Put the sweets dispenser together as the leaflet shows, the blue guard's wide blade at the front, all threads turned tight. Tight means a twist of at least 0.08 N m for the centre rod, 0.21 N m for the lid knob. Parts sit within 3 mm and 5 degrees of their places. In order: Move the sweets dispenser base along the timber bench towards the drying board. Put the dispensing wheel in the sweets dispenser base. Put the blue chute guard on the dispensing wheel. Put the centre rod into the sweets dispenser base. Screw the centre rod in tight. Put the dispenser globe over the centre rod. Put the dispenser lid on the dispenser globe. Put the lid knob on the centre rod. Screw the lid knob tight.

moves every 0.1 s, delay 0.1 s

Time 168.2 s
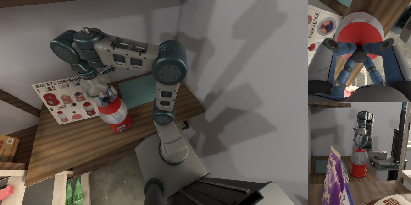C557 R440606322500600500495500400025t500478657i522500658m500523657r478500658e511547311

R500500500499558500500
R500500500500558501500
R500500500500558501500
R499500500499558500500
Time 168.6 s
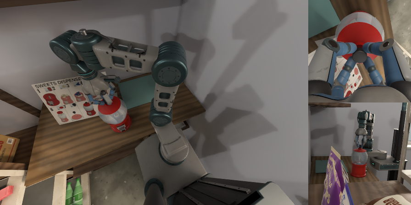C557 R440606322499600501420500439025t500478657i522500658m500523657r478500658e511547309

R499500501499558500500
R500500501500558500500
R500500501500559500500e499500495
R500500501500559501500
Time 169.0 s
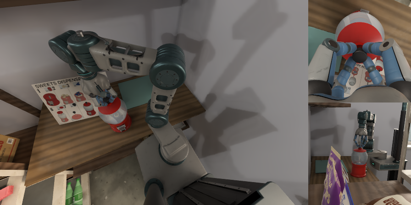C557 R440606322501600501402500521025t500478657i522500658m500523657r478500658e509548307

R500500501500558501500
R499500501500558500500
R500500501499559500500e496502485
R500500501500559500500
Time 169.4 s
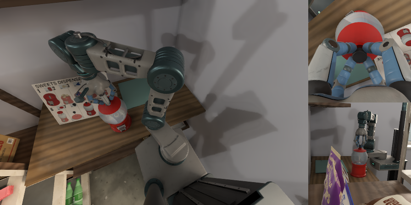C557 R440606322501600501452500588025t500478657i522500658m500523657r477500658e508548303

R500500501500560500500e494501481
R500500501500557500500e493501478
R500500501500545500500
R500500501500532500500t500514493i476501487r524501487e495501488
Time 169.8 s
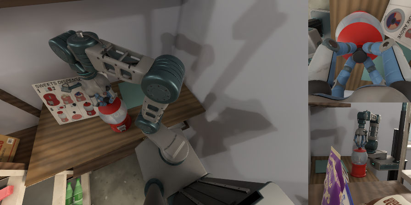C557 R440606322501600500532500595025t500478657i522500658m500523657r478500658e506549295

R500500501500525500500i476501487r524501487
R501500500500523500500i476501487r524501487
R501500501500518500500i476501487r524501487e497500492
R500500500500512500500i476501487r525501487
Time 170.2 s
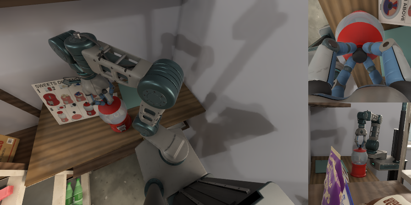C557 R440606322501600500564500577025t500478657i522500658m500523657r478500658e504549291

R500500500500509500500i476501487r524501487
R501500501500508500500i476501487r524501487
R500500500500508500500i476502487r524502487
R500500500500508500500i476502487r524502487
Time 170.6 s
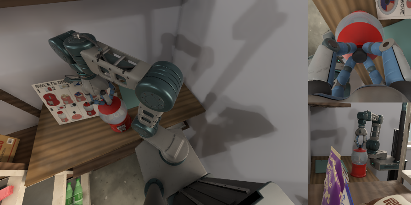C557 R440606322501600500573500569025t500478657i522500658m500523657r478500658e503549289

R501500501500508500500i476502487r524502487
R501500501500506500500i476502487r524502487
R500500500500505500500i476502487r524502487
R500500500500505500500i476502487r524502487
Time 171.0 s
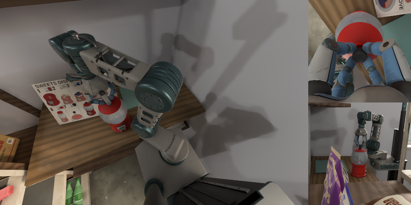C557 R440606322501600500578499562025t500478657i522500658m500523657r478500658e503549289

R500500500500506500500i476502487r524502487e498500494
R500500500500506500500i476502487r524502487
R501500500500509500500i476502487r524502487
R501500501500512500500i476502487r524502487
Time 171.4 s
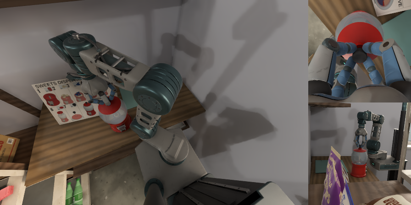C557 R440606322501600500583500556025t500478657i522500658m500523657r478500658e502549287

R500500500500513500500i476502487r524502487
R500500500500514500500i476502487r524502487
R500500500500514500500i476502487r524502487e497501492
R500500500500514501500i476502487r524502487
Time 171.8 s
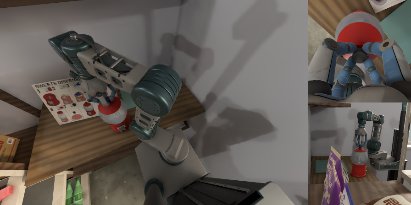C557 R440606322501600500591499540025t500478657i522500658m500523657r478500658e501549286

R500500500500496500500i476502487r524502487e502500504
Rt500513494i476502487r525502487e502499507
Ri476502487r525502487
Ri476502488r525502487
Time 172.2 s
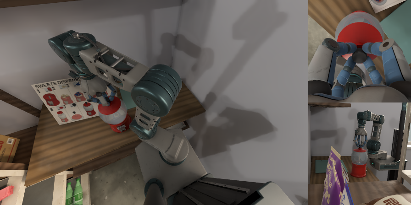C557 R439606322501600500591499542025t500478657i521500657m500523657r477500658e501549286

Ri476502487r525502487
R500500500500502500500i476502488r525502487
R500500500500505500500i476502487r525502487
R500500500500507500500i476503487r525503487
R501500500500508500500i476503487r525503487
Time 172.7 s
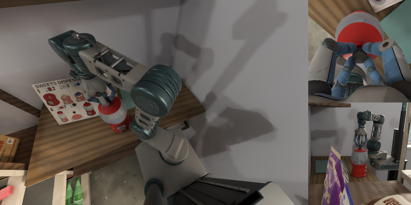C557 R439606322501600500592499539025t500478657i521500658m500523657r477500658e501549286

R501500499500508500500i476503488m499476488r525503487
R500500500500499500500i477503488m499476488r525503487
Ri476503487m499476487r525503486
Ri477503487m499476487r526503486
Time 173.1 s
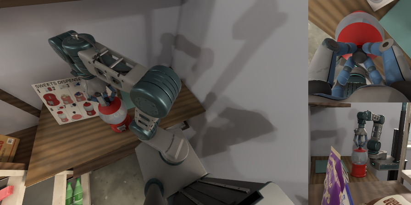C557 R439606322501600500594499535025t500478657i521500658m500523658r477500658e500549286

R500500500500502500500i477503487m499476487r526503486
Ri477503487m499476487r526503486
Rt500511495i480503490m499479490r522503489
Rt500505498i491501496m500491496r510501496
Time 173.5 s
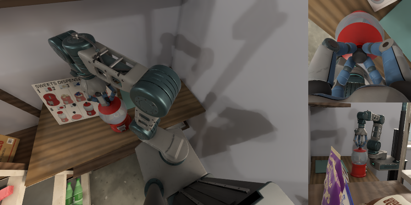C557 R439606323501600500593499536027t500478657i522500658m500524658r476500658e500549286

Rt500499500i501500500m500501500r499500500
Rt500497500i503500500m500503500r497500500
Rt500495500i505500500m500504500r496500500
Rt500486500i515500499m500514499r487500499
Rt500476500i526500499m500524499r476500499
Rt500470500i533500499m500532499r468500499
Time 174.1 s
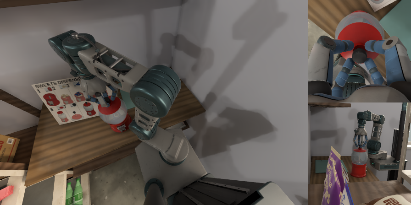C557 R439606322501600500594499535047t500467657i532500658m500533658r467500658e500549286

Rt500465500i536500500m500536500r464500499
Rt500464500i537500500m500537500r463500500
Rt500469501i531500501m500531501r470500501
Rt500482500
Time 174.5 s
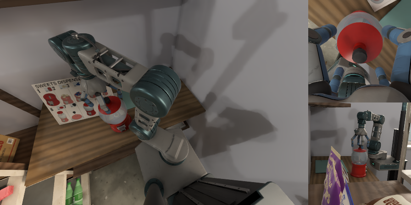C557 R439606322501600500594499535134t500422658i575500658m500576658r424500659e500549286

Rt500489499i513500499m500513499r487500499
Rt500495499
Ri504500499
R500495500e507500515
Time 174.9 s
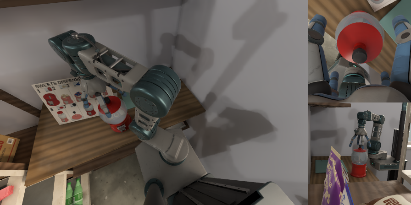C557 R439606322501600500594499535160t500407658i593500658m500593658r407500658e500549286

R500488500e513499528
R502479501500499500500e509499524
R502472498500498500500e502499511
R500475486500492500500
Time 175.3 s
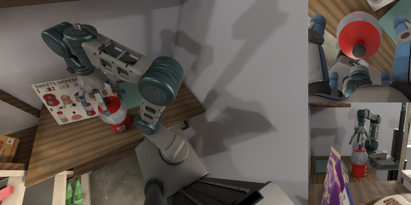C557 R440600322501600500593499536160t500406658i593500658m500594657r406500658e504548293

R500482473500485500500
R501490462500478500500
R502496455499472500500
R501499452499467500500
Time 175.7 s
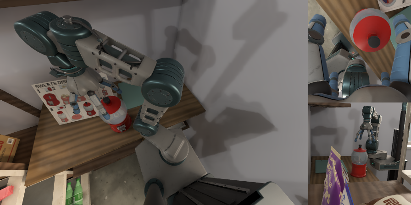C557 R440593310501600500581499559160t500406658i593500658m500594657r406500658e505549293

R502500451499465500500
R502499451499467500500
R502498451499470500500
R501497458499477500500
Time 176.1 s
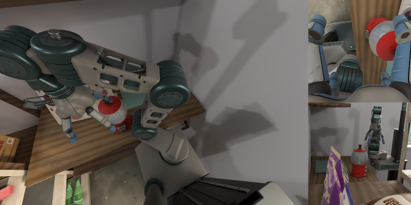C557 R440593289500600500544500590160t500406658i593500658m500594657r406500658e508550292

R501497468499485500500
R500498482499493500500
hold
hold
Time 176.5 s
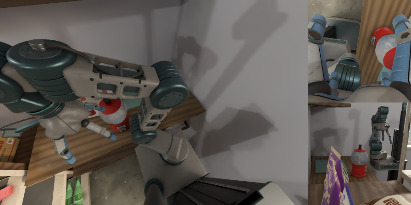C557 R440592277500600500525500597160t500406658i593500658m500594657r406500658e506551292

R500500500500500500500
R501500500
hold
hold
